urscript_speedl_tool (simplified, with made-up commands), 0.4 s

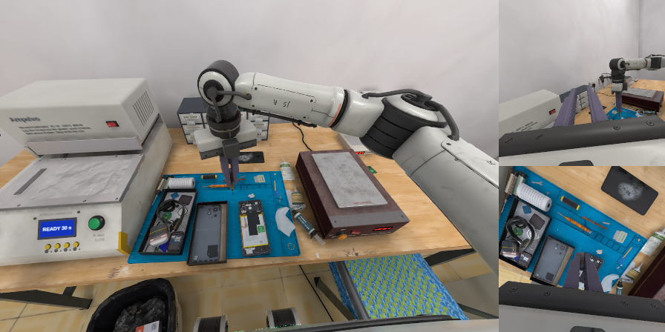R -51 365 302, 0 100 0, 93 0 38, 9. L -370 125 195, 62 -1 79, 79 0 -62, 24. Base. Head -5 46. Camera 480, 0 72 70, 100 0 0

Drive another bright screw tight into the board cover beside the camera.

right: speedl(in_tool([0.035, -0.039, 0.003, 0.00, -0.02, -1.98]), a=5)
right: rq_move(255)
left: speedl(in_tool([0.000, 0.000, 0.000, 0.00, 0.00, 0.00]), a=5)
left: rq_move(207)
set_base([0.000, 0.000, 0.000])
set_head([0.00, 0.00])
